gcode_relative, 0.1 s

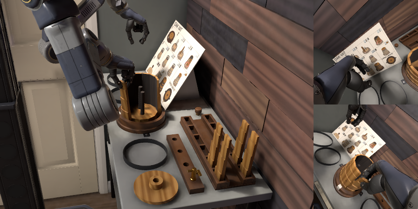R 286 28 179, 13 9 -99, 90 41 16, 4, tips 16 35 125, 24 53 126, 6 55 125, -10 43 56, -22 42 51. L 379 271 251, 0 0 -100, -100 -9 0, 24, tips 15 -27 125, 24 -66 126, 6 -66 125, -10 -40 66, -22 -39 60. Base. Camera 149 -1027 703, 21 84 -50, 97 -23 3

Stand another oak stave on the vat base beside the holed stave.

T1 G91 G1 X1.8 Y1.6 Z-0.6 A-0.1 B0.5 C-0.1 S0.0
T2 G91 G1 X0.0 Y0.0 Z0.0 A0.0 B0.0 C0.0 S24.4
